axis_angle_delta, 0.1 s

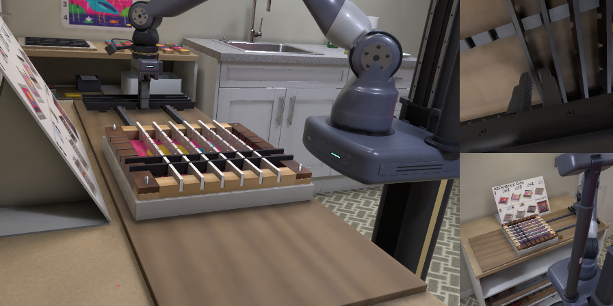R 535 -298 37, 0 0 -100, 6 -100 0, 16. Base. Camera 740 858 329, -35 -87 -34, -94 34 9

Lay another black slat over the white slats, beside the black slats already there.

position: 0.1 0.0 0.0; gripper: 0.0
base: 0.0 0.0 0.0
